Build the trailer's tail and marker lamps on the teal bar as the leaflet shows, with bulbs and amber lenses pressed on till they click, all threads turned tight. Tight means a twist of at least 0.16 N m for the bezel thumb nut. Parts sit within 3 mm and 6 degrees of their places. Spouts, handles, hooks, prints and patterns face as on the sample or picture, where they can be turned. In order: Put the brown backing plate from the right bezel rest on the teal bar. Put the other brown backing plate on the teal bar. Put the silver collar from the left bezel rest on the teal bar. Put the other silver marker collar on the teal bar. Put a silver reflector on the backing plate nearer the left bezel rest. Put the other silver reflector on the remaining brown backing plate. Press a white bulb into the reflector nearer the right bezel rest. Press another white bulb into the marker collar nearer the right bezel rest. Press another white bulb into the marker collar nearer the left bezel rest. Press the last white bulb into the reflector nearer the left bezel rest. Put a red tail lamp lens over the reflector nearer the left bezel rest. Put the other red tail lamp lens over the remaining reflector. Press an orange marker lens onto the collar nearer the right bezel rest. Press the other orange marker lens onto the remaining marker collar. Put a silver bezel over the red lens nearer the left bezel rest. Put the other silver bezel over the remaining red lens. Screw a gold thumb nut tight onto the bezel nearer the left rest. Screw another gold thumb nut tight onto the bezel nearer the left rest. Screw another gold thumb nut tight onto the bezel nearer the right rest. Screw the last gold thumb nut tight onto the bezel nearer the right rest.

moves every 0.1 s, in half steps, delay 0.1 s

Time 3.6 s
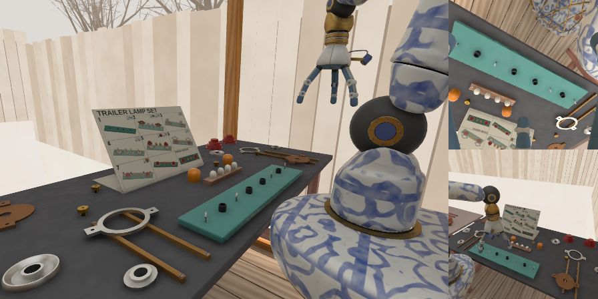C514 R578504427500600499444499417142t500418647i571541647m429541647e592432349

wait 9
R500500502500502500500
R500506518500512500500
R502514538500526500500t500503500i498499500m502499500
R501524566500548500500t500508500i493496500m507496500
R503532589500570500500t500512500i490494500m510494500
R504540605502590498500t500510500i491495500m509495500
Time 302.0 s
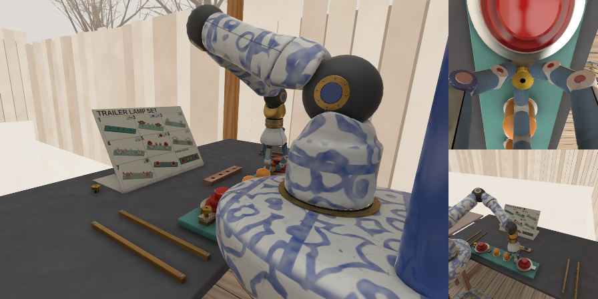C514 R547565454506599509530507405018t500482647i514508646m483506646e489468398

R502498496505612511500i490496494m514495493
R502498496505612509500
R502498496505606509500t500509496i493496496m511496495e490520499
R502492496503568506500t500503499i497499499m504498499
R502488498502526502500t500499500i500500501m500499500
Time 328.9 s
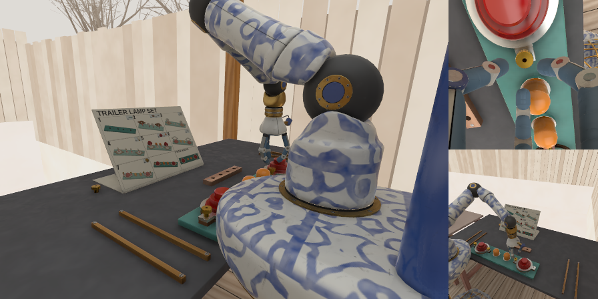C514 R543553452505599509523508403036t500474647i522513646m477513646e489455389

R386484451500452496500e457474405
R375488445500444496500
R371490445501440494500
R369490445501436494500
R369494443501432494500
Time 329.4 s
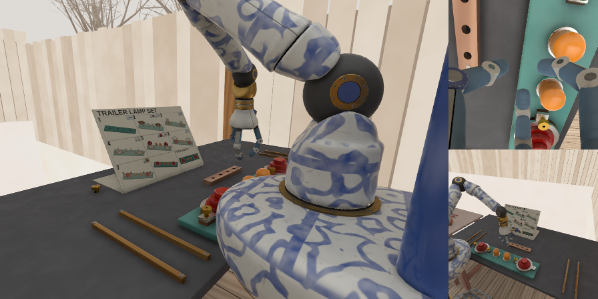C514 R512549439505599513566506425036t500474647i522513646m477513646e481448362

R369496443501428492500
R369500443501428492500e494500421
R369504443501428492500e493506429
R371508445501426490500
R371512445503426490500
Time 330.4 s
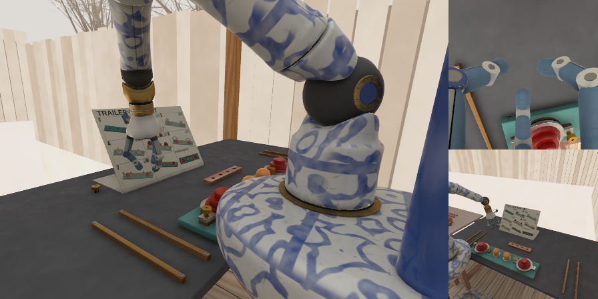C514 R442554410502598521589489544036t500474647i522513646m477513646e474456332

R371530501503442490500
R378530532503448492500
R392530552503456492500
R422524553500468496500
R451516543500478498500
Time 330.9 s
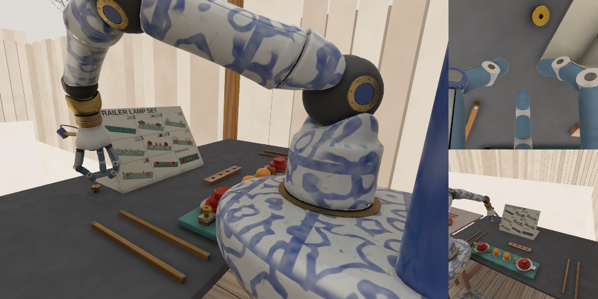C514 R411561415502597524557479580036t500474647i522513646m477513646e465475347

R477506526
hold
hold
R502498502500500502500
hold
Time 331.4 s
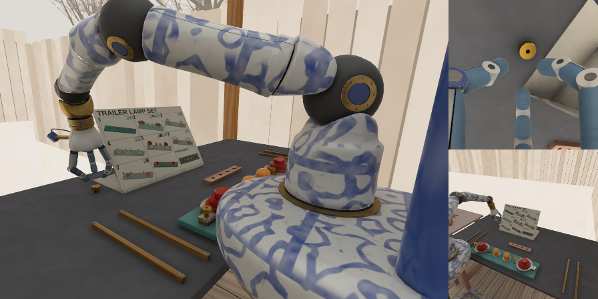C514 R407563419500597524551479583036t500474647i522513646m477513646e464478351

hold
R493518507
R488536515
R488548519
R490546517
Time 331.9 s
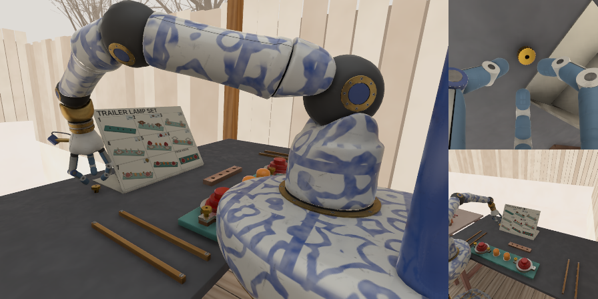C514 R405568421500597524551479584036t500474647i522513646m477513646e463484355

R493538513
R497528510
hold
R500504500
hold
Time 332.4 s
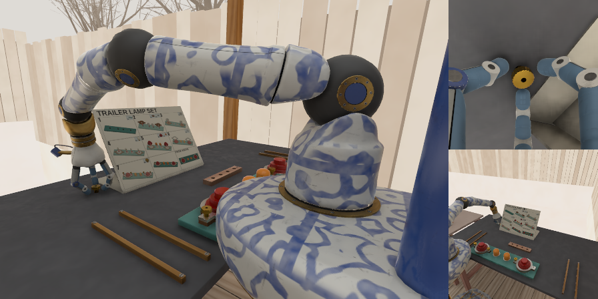C514 R404575424500597524551479583036t500474647i522513646m477513646e463489358

R500500500t500503500i498499500m502499500
Rt500509500i493496500m507496500
Rt500512500i490494500m510495500
Rt500504500i497498500m503499500
Rt500504498i495497498m506497498
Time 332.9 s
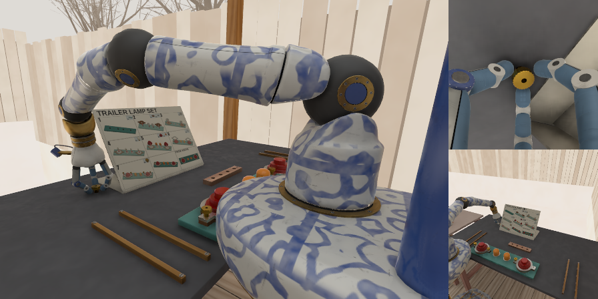C514 R404575424500597524551479584022t500482647i516510647m483510647e463489358

Rt500507496i491495495m509494495
Rt500509495i490494494m511493494
Rt500508496
Rt500507497i491495496m510495495
hold
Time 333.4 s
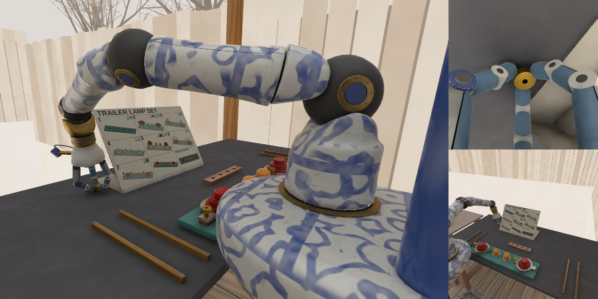C514 R404575424500597524551479584019t500483646i515509645m484509646e463489358

hold
R502478500500498500500
R504458496500494498500
R522450482498486496500e503454468
R545458468497478494500e509434451
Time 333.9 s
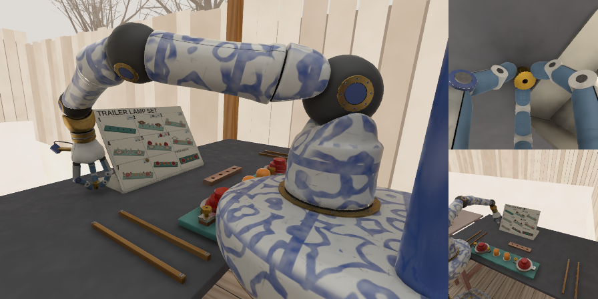C514 R405570423500597524548479585019t500483646i516509646m484509646e463483355

R574462461495466491500
R602466462493456489500
R620468482491448487500
R628470507491442487500
R627470535491438487500
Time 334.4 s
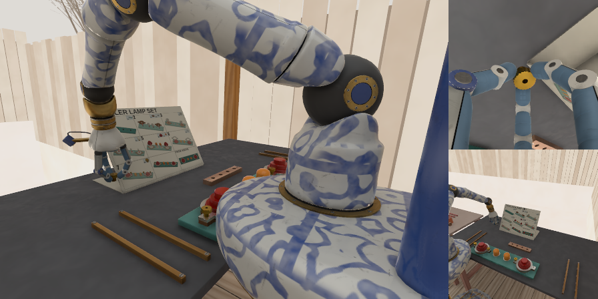C514 R428561416499598519512482598019t500483646i516509646m484509646e473456348

R625470553489436487500
R622472562489432487500
R622474564489428489500e563450577
R622474564489426491500e565458575
R622476564489426493500e567468575
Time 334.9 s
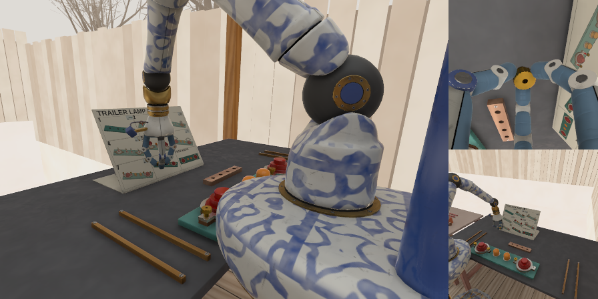C514 R461554429499600509452492587019t500483646i516509646m484509646e490440367

R622480566488426495500e567476575
R622484566488424495500
R622486564488424497500
R622488564488424499500
R622492564490424501500
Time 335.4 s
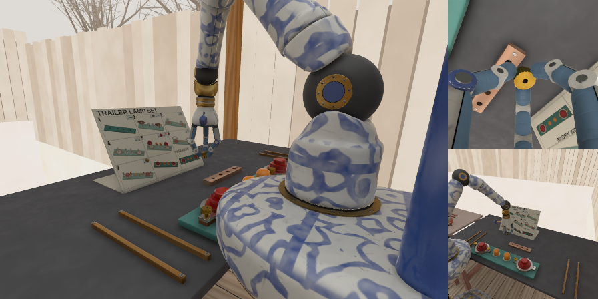C514 R493549445500600498407501537019t500483646i516509646m484509646e508436386

R622494564490424503500
R622496564489426505500
R622498564489430505500e562530564
R622502564489432505500e560538562
R622504564491434507500e566544561
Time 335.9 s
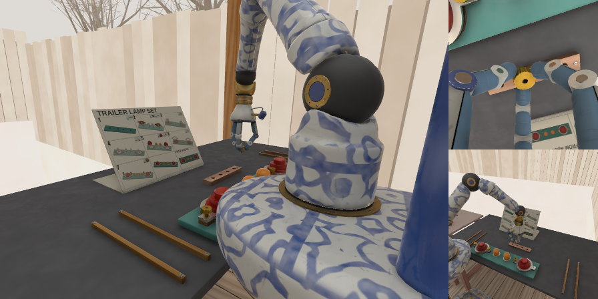C514 R525548462500599487404497472019t500483646i516509646m484509646e526442403

R622504564491436509500e573550559
R620504562493442509500e575556558
R615506560493448509500e571562553
R605510555495454508500
R578524540497464506500
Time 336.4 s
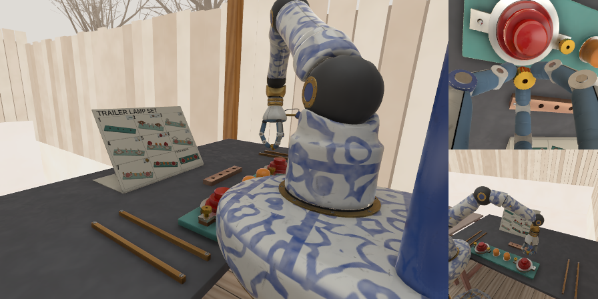C514 R557549478500598479432485428019t500483646i516509646m484509646e545458418

R548540525498476504500
R519550512500488502500
R504548504
R498530500
hold
